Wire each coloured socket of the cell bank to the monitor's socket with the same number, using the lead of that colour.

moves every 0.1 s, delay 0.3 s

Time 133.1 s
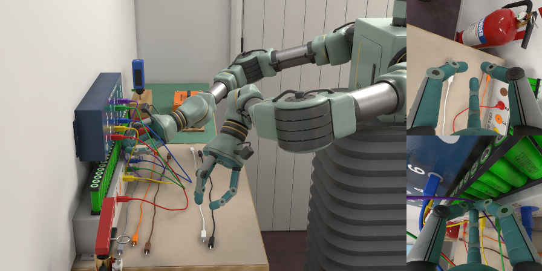C521 R446626557421523443518597514005t500489647i509505646m491505646e536592643 L498627485460575447455433441027t500521647i518489647m482489647e543570450

R502499483
R502499482
R502498483
R502498482i500501501
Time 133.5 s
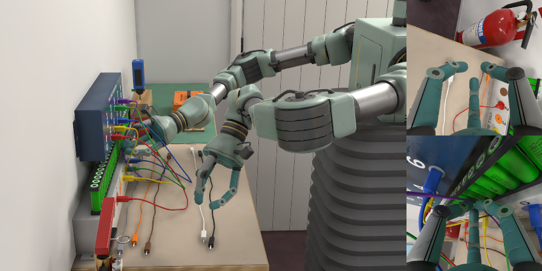C521 R446626553421523443518597514005t500489647i509504646m491505646e535592639 L498627485460575447455433441027t500521647i518489647m482489647e543570451

R503498483
R503498483m499499501
hold
R502498492i499502500m497498502
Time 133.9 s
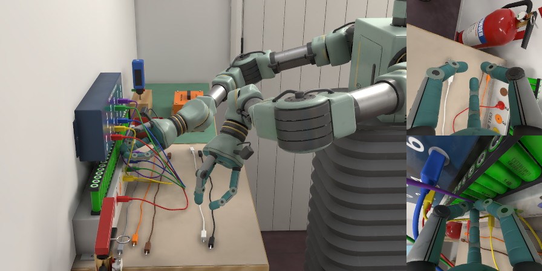C521 R446626548421523443518597514004t500489647i509504647m492506646e533592635 L498627485460575447454433441027t500521647i518489647m482489647e543570451

Ri499501500m499500500
hold
Ri500499500
hold
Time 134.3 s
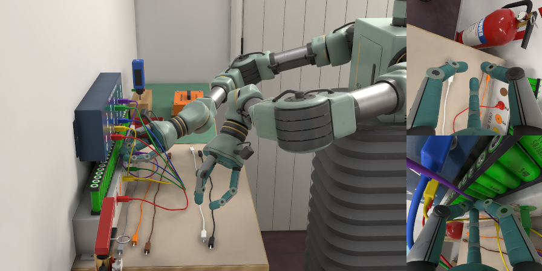C521 R446626544421523443518597514005t500489647i509506647m491505647e533592633 L498627485460575447455433441027t500521647i518489647m482489647e543570450

hold
R505498502500502500500
R509499505500504500500
R516500509500508500500
R520501511500510500500
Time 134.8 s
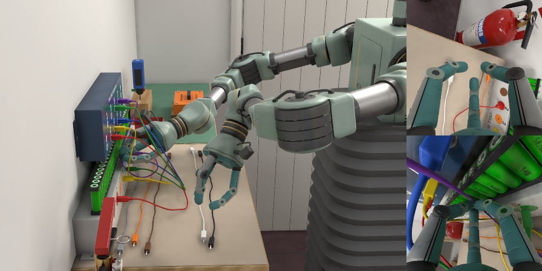C521 R447626544421523443518597514004t500489647i509505647m491505646e533592633 L498627485460575447455433441027t500521647i518489647m482489647e543570450

R521502512500513500500
R518503512500514500500t500496500i504502500m497502500
R515505510500515500500t500491500i508505500m492505500
R511507509500515500500t500492500
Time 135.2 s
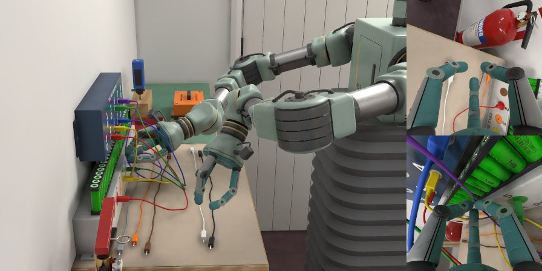C521 R452627547416523452520597512004t500489647i509505647m491505646e534595636 L498627485460575447455433441027t500521647i518489647m482489647e543570450

R509508508500515500500
R508509508500515500500i502501500
R507509507500515500500
R507511507500515500500
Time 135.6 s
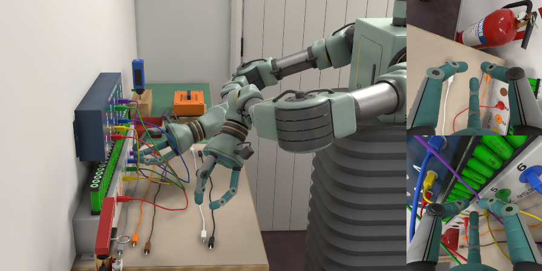C521 R456630551408523468522597508022t500481647i516509647m484509646e536601634 L498627485460575447455433441027t500521647i518489647m482489647e543570450

R507511507500514500500
R507511507500513500500
R506511506500512499500
R504511505500510499500
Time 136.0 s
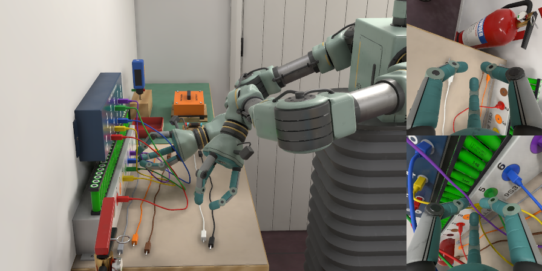C521 R457633554404523482523597504022t500481647i516509647m483510646e538608629 L498627485460575447455433441027t500521647i518489647m482489647e543570450

R500512504500508500500
R497514503500505500500
R494514502500503500500
R493514502
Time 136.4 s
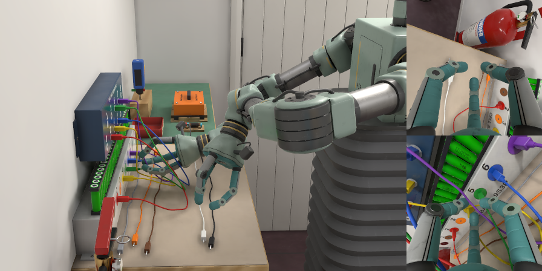C521 R458637556403524494524597501022t500481647i516509647m483510646e541613624 L498627485460575447455433441027t500521647i518489647m482489647e543570451

R495510501
hold
hold
hold
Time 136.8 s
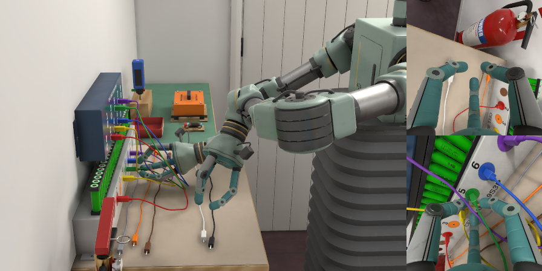C521 R456642556403524496524597501022t500481647i516509647m483510646e541615622 L498627485460575447455433441027t500521647i518489647m482489647e543570451

hold
Rt500505500i495497500m504498500
hold
Rt500506500i495497500m504498500
Rt500506500i495497500m504497500
Rm504498500
